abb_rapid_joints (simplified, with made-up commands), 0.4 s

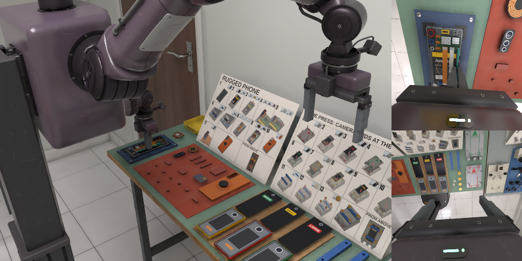R joints -11 133 3 102 -68 38 115, 426 -446 453, 0 0 -100, 0 -100 0, 110. L joints 0 1 28 85 -11 -85 -18, 412 397 37, 0 0 -100, 0 -100 0, 3. Torso joints 855. Base. Camera -194 -896 838, 48 74 -47, 82 -57 -6
T_ROB_R: MoveAbsJ [-10.9,132.6,3.2,102.4,-68.5,38.1,115.4], v10, fine, tool0;
T_ROB_R: g_MoveTo 110.0;
T_ROB_L: MoveAbsJ [0.3,1.2,28.2,84.5,-10.6,-84.9,-17.8], v10, fine, tool0;
T_ROB_L: g_MoveTo 2.7;
Set_torso [854.9];
Set_base [0.0,0.0,0.0];

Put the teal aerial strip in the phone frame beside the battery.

T_ROB_L: MoveAbsJ [0.6,1.0,28.6,83.6,-10.5,-84.5,-17.8], v10, fine, tool0;
T_ROB_L: g_MoveTo 0.0;
Set_base [0.0,0.2,0.0];
